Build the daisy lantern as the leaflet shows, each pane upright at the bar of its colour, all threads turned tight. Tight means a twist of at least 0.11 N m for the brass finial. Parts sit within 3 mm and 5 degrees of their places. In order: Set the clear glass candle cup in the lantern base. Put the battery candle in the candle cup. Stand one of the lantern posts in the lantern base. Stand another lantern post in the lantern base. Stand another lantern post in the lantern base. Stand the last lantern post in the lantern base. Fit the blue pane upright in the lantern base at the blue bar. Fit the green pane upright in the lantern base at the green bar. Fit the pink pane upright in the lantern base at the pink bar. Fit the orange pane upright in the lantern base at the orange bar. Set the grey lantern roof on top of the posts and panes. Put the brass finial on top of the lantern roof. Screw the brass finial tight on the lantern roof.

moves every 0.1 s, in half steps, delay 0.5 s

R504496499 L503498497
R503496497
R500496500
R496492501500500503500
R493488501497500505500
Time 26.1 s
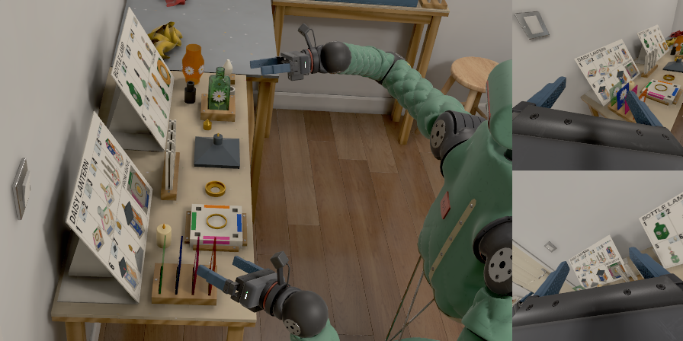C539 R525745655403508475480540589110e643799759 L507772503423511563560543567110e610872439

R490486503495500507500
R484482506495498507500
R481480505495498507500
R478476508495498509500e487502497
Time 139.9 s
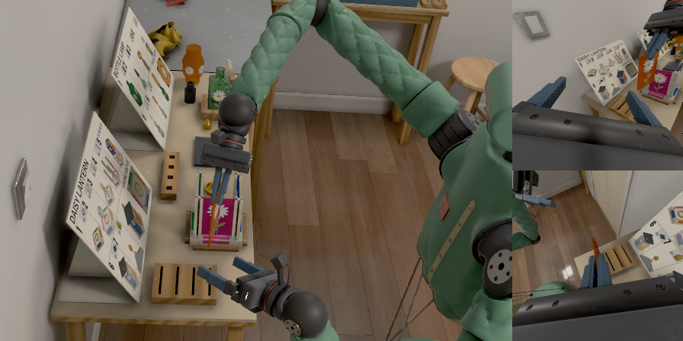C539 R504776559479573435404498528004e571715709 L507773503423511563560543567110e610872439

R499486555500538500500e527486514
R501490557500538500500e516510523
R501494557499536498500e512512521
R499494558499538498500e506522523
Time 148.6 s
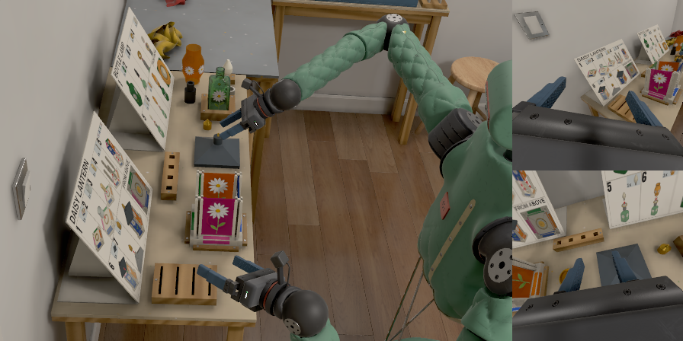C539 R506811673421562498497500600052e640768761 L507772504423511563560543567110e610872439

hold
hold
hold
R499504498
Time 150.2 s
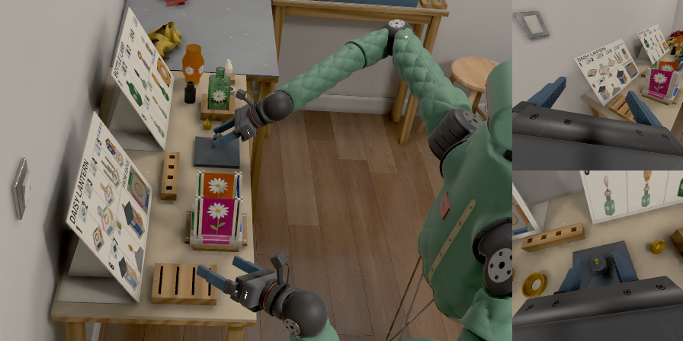C539 R501828684419559498498500600052e643772762 L507773504423511563561543567110e610872439

R502496499500500500460
R502496499500500500472
hold
hold
hold
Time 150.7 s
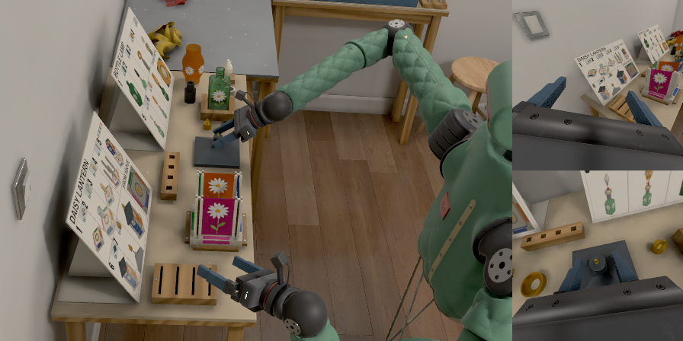C539 R501828684420559498497500600039e643772762 L507773503423511563561543567110e610872439

hold
R502480499
R502460499
R503430497
R503406497
R503390497
R502392493
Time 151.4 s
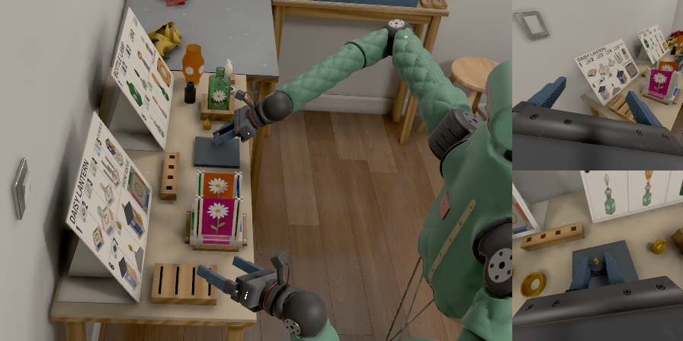C539 R501828685420559498497500600027e644772762 L507773504423511563561543567110e610872439

R502402475
R501414452
R502434425
R504450405e425450482
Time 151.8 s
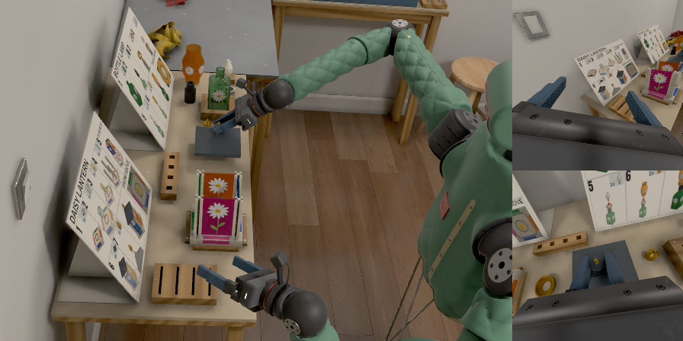C539 R501812684420560498497500600027e646771762 L507772504423511563561543567110e610872439

R505464391
R505472388
R507480387
R505482388e400442456
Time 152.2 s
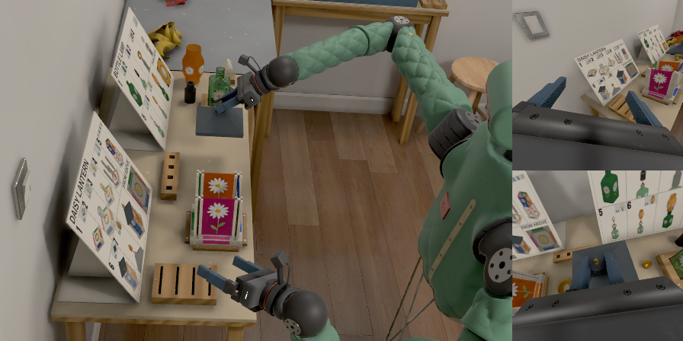C539 R502794679420560498497500600027e642768762 L507772504423511563560543567110e610872439

R505482388e398438447
R505480388e399442441
R505482391e401446435
R505482391e401450429
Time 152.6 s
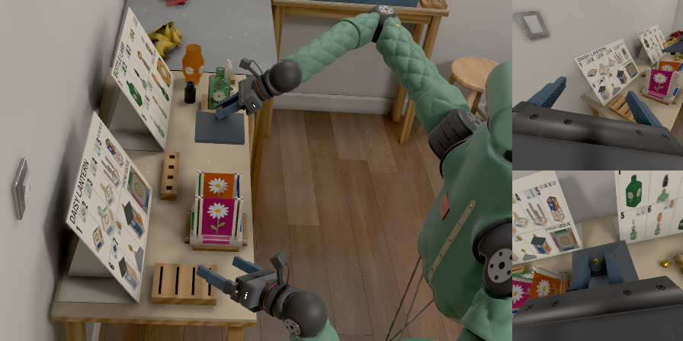C539 R502787658420560498498500600027e625757757 L507773503423511563561543567110e610872439

R505484391e403454422
R507488393e406460419
R506500411e421472428
R506512435e440484441
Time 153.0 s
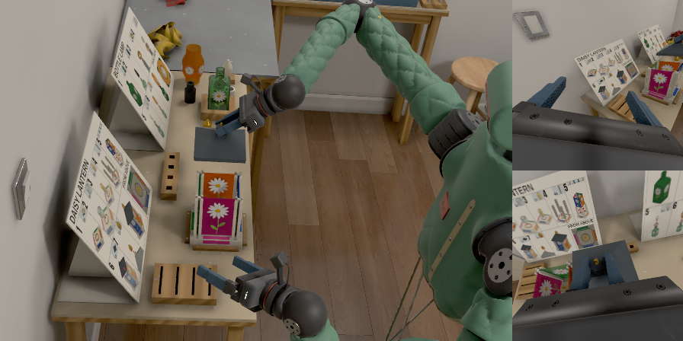C539 R503783633420559498498500600027e604745746 L507773504423511563561543567110e610872439

R504520465
R503520487
R503510500
hold
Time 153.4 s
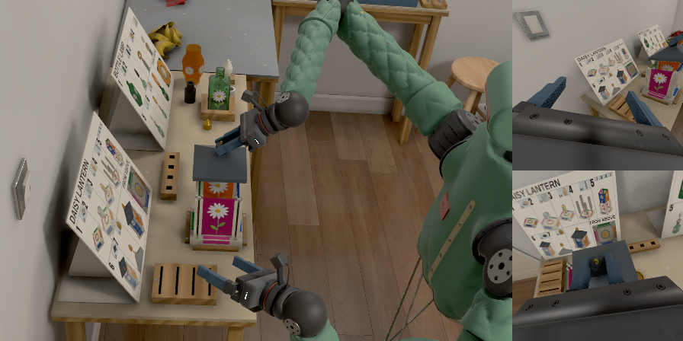C539 R503781610420560498498500600027e584734731 L507773503423511563561543567110e610872439

hold
hold
hold
hold
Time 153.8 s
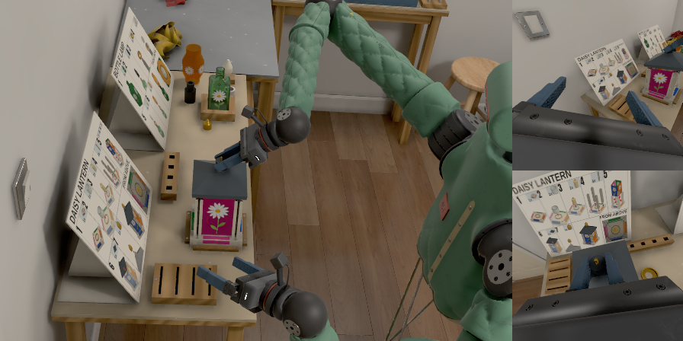C539 R504785601420559498497500600027e576732723 L507773503423511563561543567110e610872439

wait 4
R503498500500502503500
R503502500
R503504500
R501504502
R503506500
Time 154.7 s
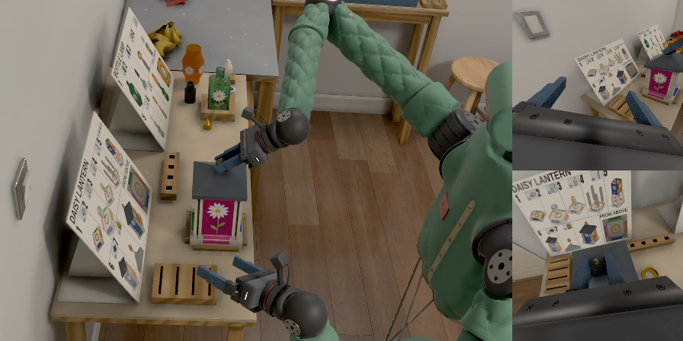C539 R504786601420560498497500600027e576733723 L507773503423511563561543567110e610872439

R503506500
R503506500
R503506500
R502506499
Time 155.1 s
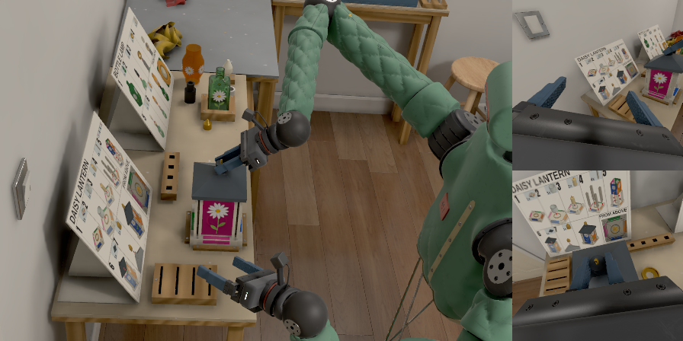C539 R504787601419559499498500600027e576734723 L507773503423511563561543567110e610872439

R502504499
hold
hold
R503496500
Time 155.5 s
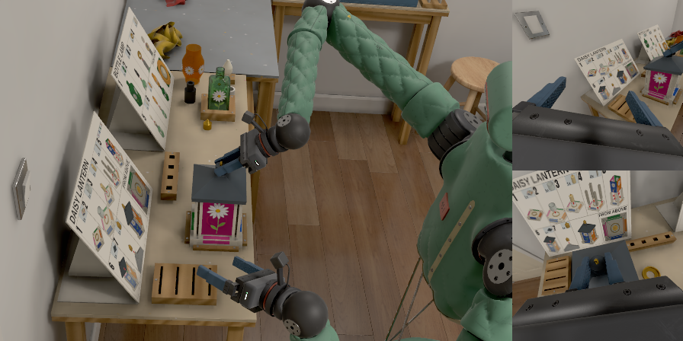C539 R504789601419559499498500600027e575735723 L507773503423511563561543567110e610872439

hold
hold
hold
R502498499500500500515
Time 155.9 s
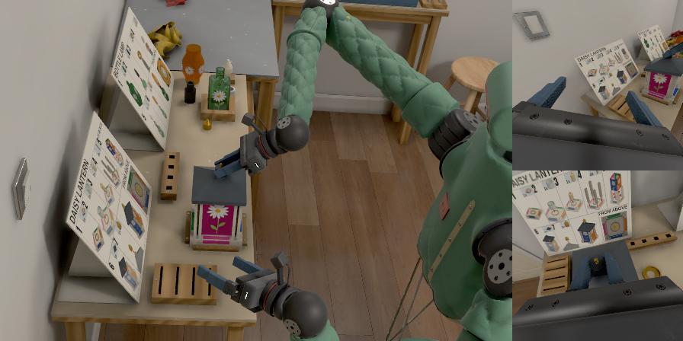C539 R504790601419559499498500600027e575736723 L507773503423511563561543567110e610872439

hold
hold
hold
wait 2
R503482500
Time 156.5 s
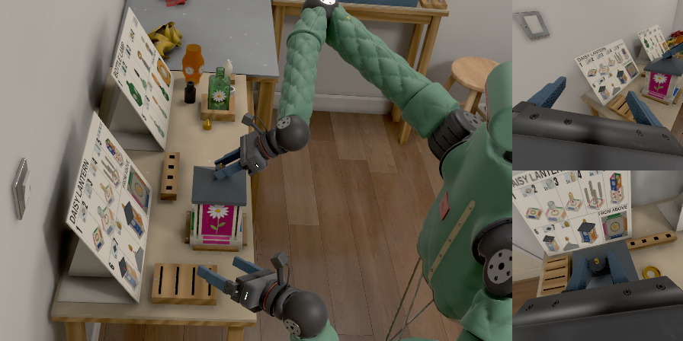C539 R504790601419559499498500600042e575736723 L507773503423511563561543567110e610872439

R503464500
R502444506500496497500e516480507
R500436516500492494510e531480521
R500450537501486492500e549500543
R498476557501478489500e566522560
R495502572501472483500e573540569
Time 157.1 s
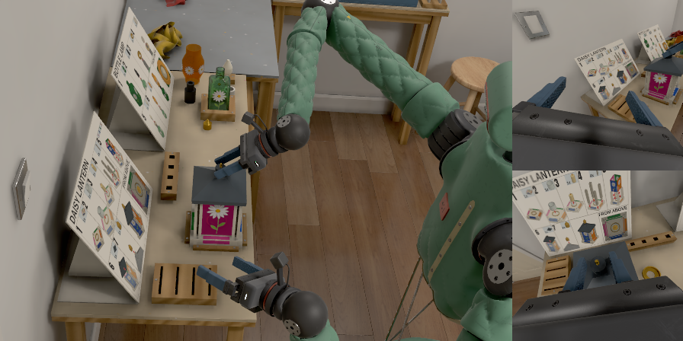C539 R504788601419559499498500600042e575735723 L507773503423511563561543567110e610872439

R496520579503468482500e575550568
R496534579505466481500e569548557
R496540579507466481500e561548548
R497540578509468482500e552540537
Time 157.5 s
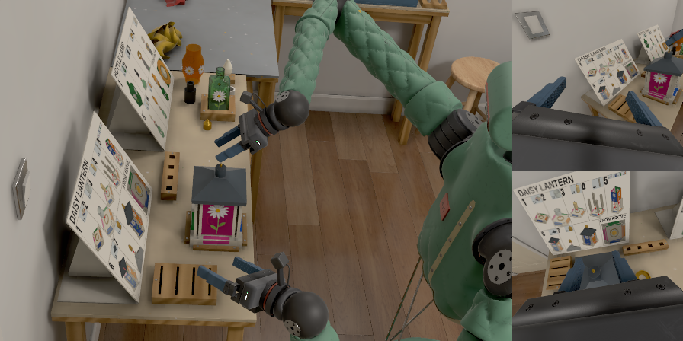C539 R504778607423563493490500599052e583732729 L507773503423511563561543567110e610872439

R499540579509468482500
R499538579510466484500
R499540582511466483500
R497540581513468484500
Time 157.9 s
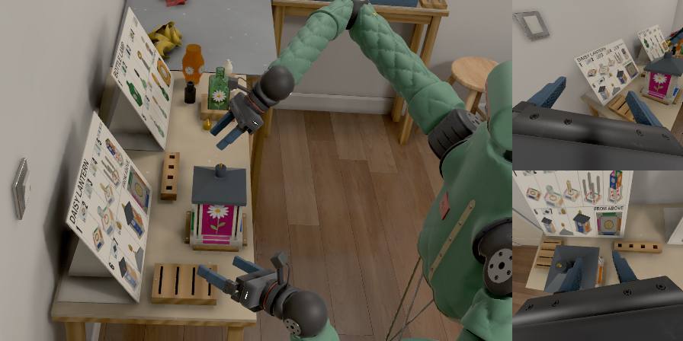C539 R502784626438575476463500593052e603744746 L507772504423511563560543567110e610872439

R497540583514466486500e515514508
R497540583514466486500
R497536581515468487500
R497538583517468489500
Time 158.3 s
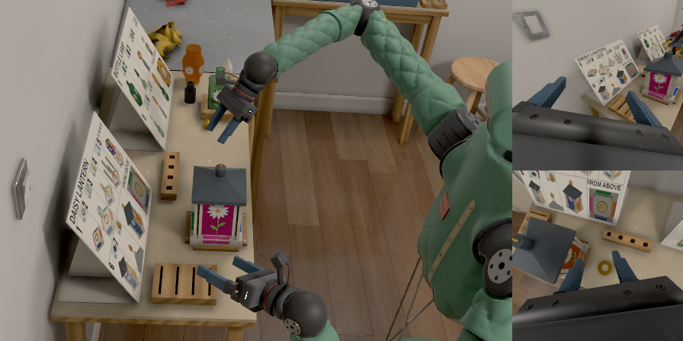C539 R501794644455583468442500581052e613752752 L507772504423511563561543567110e610872439

R497538583517468489500
R497536583518468490500e489502496
R497538583518468490500e485500494
R497536586519468492500e485500494
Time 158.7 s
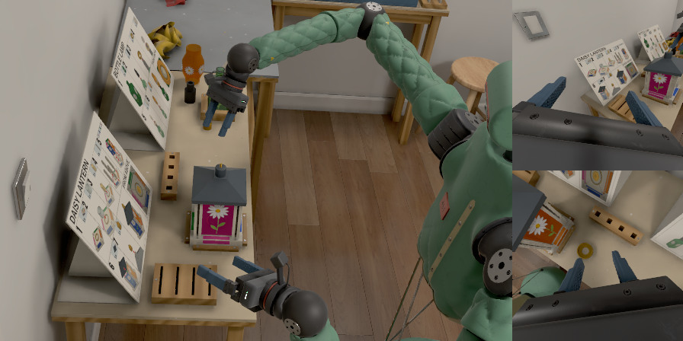C539 R500803662473591468423500564052e618756754 L507773504423511563561543567110e610872439

R495538588520466493500e485502494
R494536589520466493500e485502494
R492536587520468496500e485502494
R493534585520470496500
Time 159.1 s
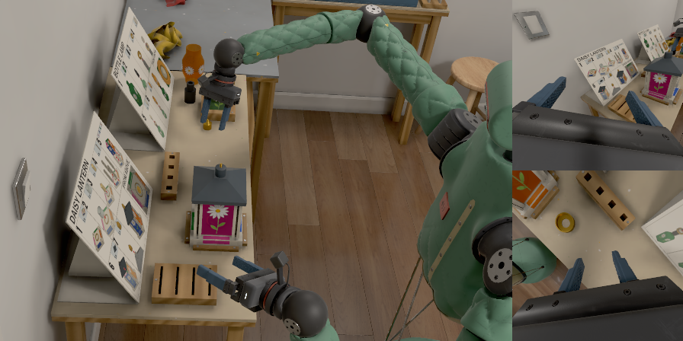C539 R499811679486595473411500546052e618757755 L507772504423511563561543567110e610872439

R496532579519470497500
R496526564516476500500
R497520549513482500500
R497510534508488501500
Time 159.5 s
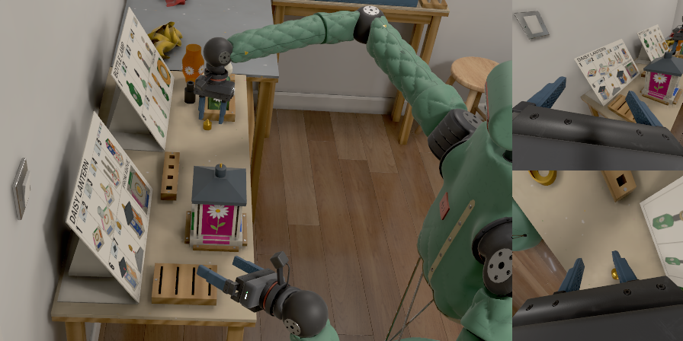C539 R497821701497599486402500520052e617758754 L507773504423511563561543567110e610872439

R498504520506492500500
R501500507
hold
R502496499501500502500
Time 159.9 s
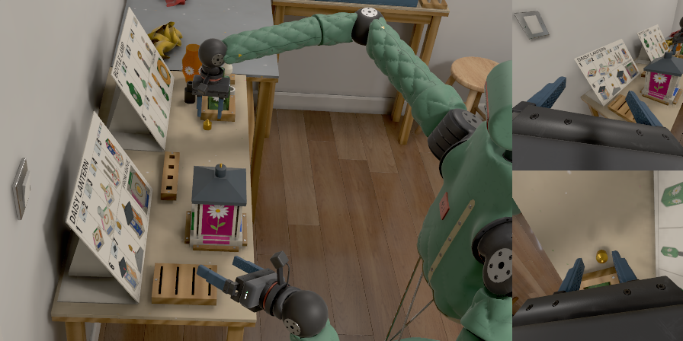C539 R496828714500600496400500503052e617760754 L507773504423511563561543567110e610872439

hold
hold
hold
R502508499
R500522497
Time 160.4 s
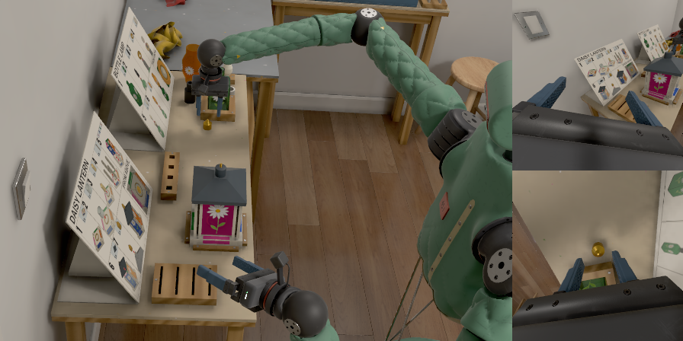C539 R495829718500600499400500498052e617760754 L507773503423511563561543567110e610872438

R500536497e481502493
R500544497e477498491
R500534497e481502493
R502520499
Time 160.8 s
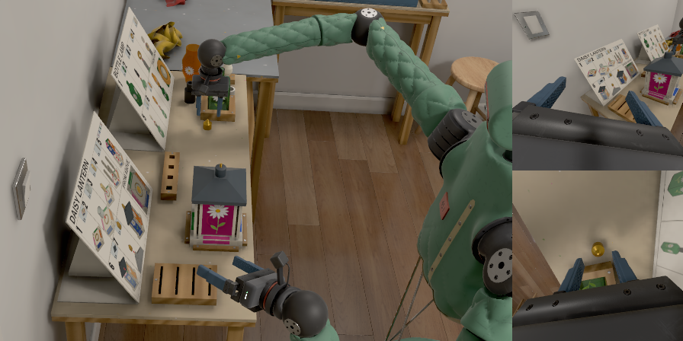C539 R495829718500600500400500498052e617760754 L507773504423511563561543567110e610872439

R502508499500500500500
hold
hold
R503496497500500500460
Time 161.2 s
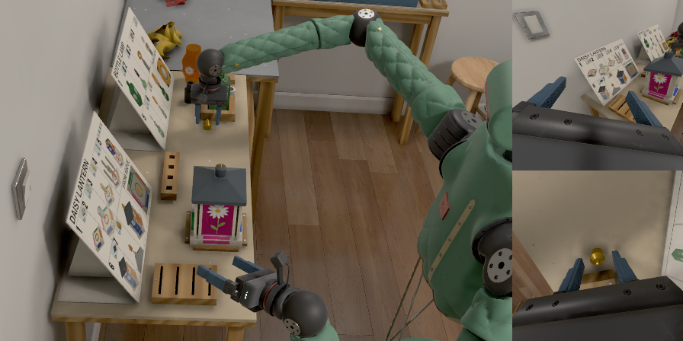C539 R495839718500600500400500498052e615761754 L507773504423511563561543567110e610872439

R503496497500500500460
R502496499500500500460
R503494500500500500465
hold
R502496499
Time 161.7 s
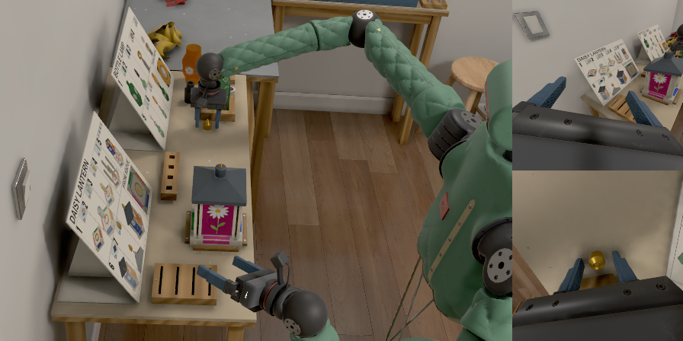C539 R495840718500600500400500498052e615761754 L507772504423511563561543567110e610872438

hold
hold
hold
hold
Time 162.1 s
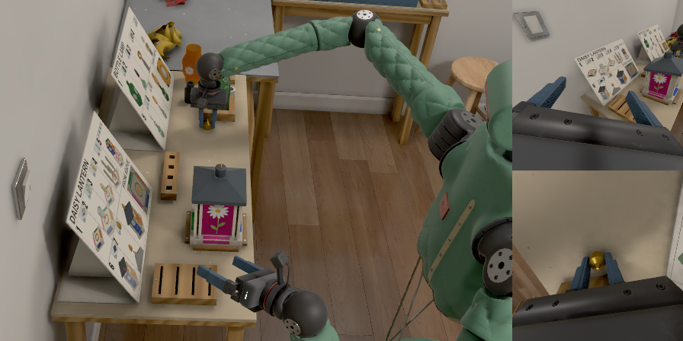C539 R495840718500600500400500498027e615762754 L507773504423511563561543567110e610872438

hold
R502480496
R502462490500496500500
R504446471501488502500
R507436447501480502500
R510434421500472500500
R511442407500466497500e465476483
R510446400500462500500e458468478
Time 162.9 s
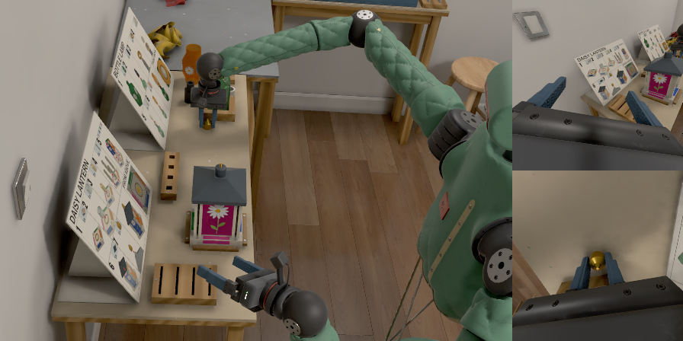C539 R495838718500600500400500497027e615761754 L507773504423511563561543567110e610872438

R512446399500462500500
R513446398500460500500
R513448400499462498500
R510446397499462498500e447470468
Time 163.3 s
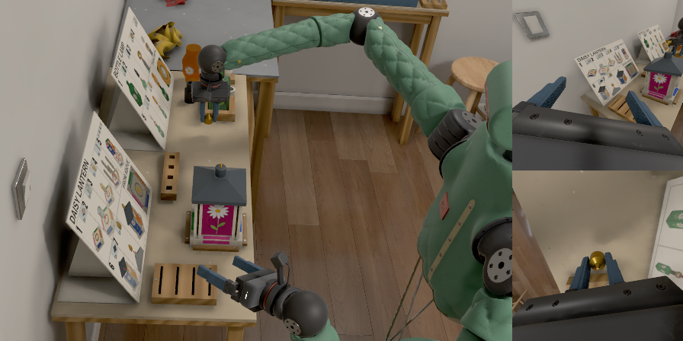C539 R496826705500600500402500480027e612757752 L507772503423511563560543567110e610872438

R510446397500462500500e449466467
R512448399500462500500e450466466
R513448400500462500500e447468461
R513446400500462500500e444470458
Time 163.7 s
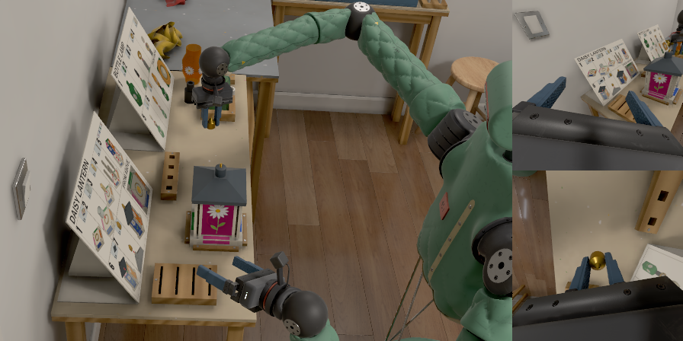C539 R498815683500600500412500453027e605752749 L507773503423511563561543567110e610872439

R513448400500462500500e444468455
R512448399499460498500e442464450
R510446397499462498500e442464447
R510448400498464501500e444468445
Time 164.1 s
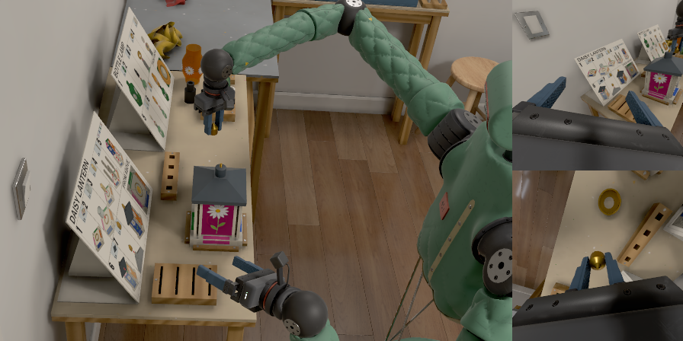C539 R500806664500600500427500432027e598746744 L507773503423511563561543567110e610872439

R513446398498462501500e443468441
R513448400500462500500e443468438
R511450404500462500500e446468436
R512456412500466500500
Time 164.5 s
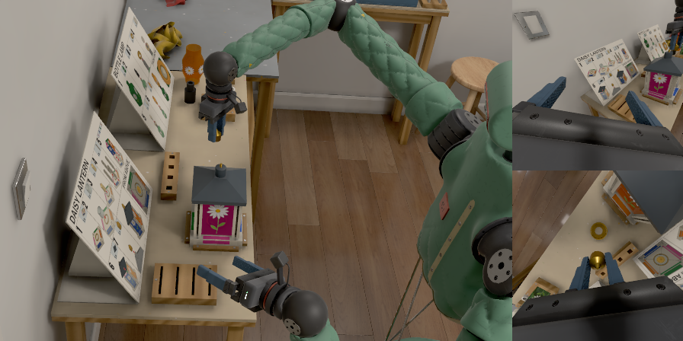C539 R502795642500600500450501413027e588738735 L507773504423511563561543567110e610872439

R509466424500472500500
R508484444500478500500
R507500458498484501500
R503514479498492501500
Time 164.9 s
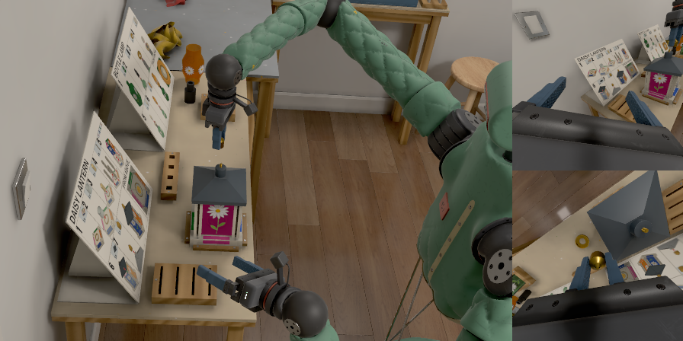C539 R505783618500600500480500402027e575729720 L507773503423511563560543567110e610872439

R503518495
R503512500
hold
hold
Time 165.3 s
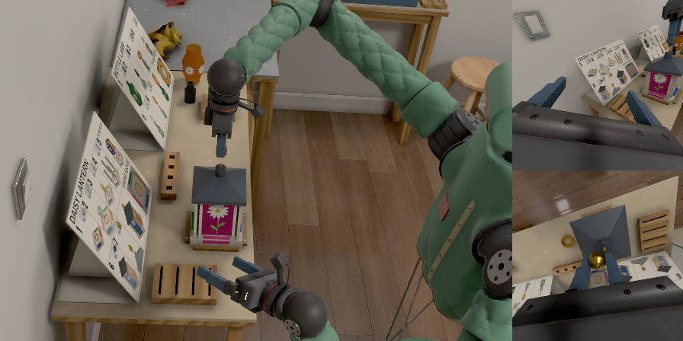C539 R506778603500600501500501400027e568726712 L507773503423511563561543567110e610872439

hold
hold
hold
hold
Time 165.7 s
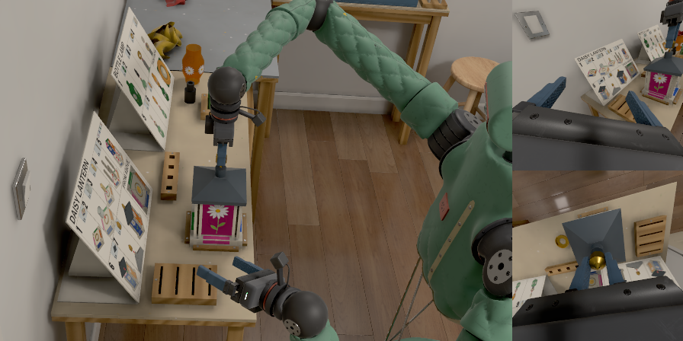C539 R506782601500600500502500400027e568727712 L507773503423511563561543567110e610872439

R503498503e495500494
Re495500494
hold
hold
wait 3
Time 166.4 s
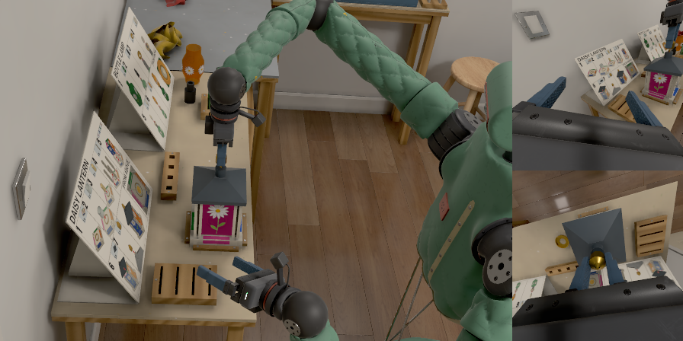C539 R506782601500600500502500400027e568727712 L507773503423511563561543567110e610872439

hold
R503498500
R503502500
R503506500
R502508499
R500508500
R501508502
R503508500
R503506500500500500500
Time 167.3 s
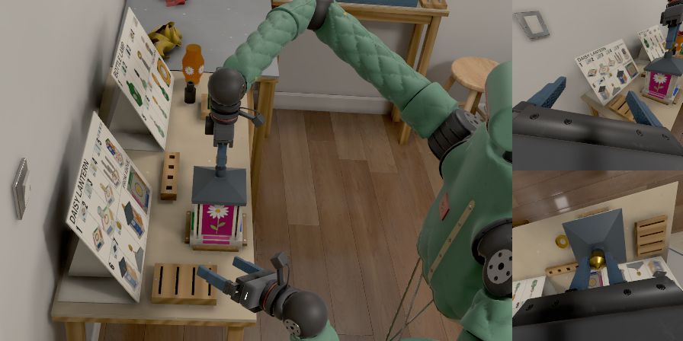C539 R507783601500600500502500400027e568727712 L507773503423511563561543567110e610872439

hold
hold
R503502500500544500500e495494491
R503502500500588500500
